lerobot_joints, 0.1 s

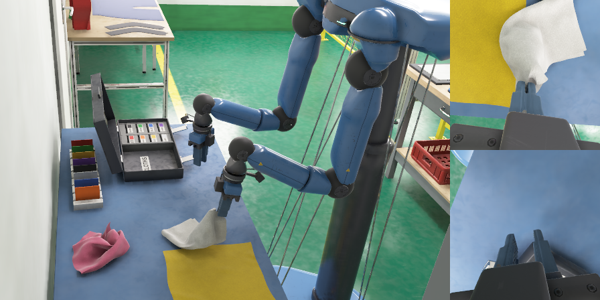R joints -5 1 110 0 -111 -130, 430 -184 102, 0 0 -100, 71 71 0, 26. L joints -10 -4 120 -1 -105 5, 427 161 127, 17 -1 -98, -8 -100 -1, 2. Torso joints 745. Base. Camera 792 1426 1102, -23 -83 -50, -97 23 8
{"right_j1.pos": -5.2, "right_j2.pos": 0.6, "right_j3.pos": 110.4, "right_j4.pos": 0.0, "right_j5.pos": -110.8, "right_j6.pos": -129.8, "right_grip.pos": 27, "left_j1.pos": -9.8, "left_j2.pos": -4.3, "left_j3.pos": 119.6, "left_j4.pos": -1.3, "left_j5.pos": -105.4, "left_j6.pos": 5.0, "left_grip.pos": 3, "t1.pos": 745.2, "forward.pos": 0.0, "left.pos": 0.0, "turn_left.pos": 0.0}

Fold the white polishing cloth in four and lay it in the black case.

{"right_j1.pos": -5.2, "right_j2.pos": 0.6, "right_j3.pos": 110.4, "right_j4.pos": 0.0, "right_j5.pos": -110.8, "right_j6.pos": -129.8, "right_grip.pos": 27, "left_j1.pos": -11.6, "left_j2.pos": -9.7, "left_j3.pos": 123.0, "left_j4.pos": -2.4, "left_j5.pos": -101.5, "left_j6.pos": 11.0, "left_grip.pos": 4, "t1.pos": 745.2, "forward.pos": 0.0, "left.pos": -0.1, "turn_left.pos": 0.0}
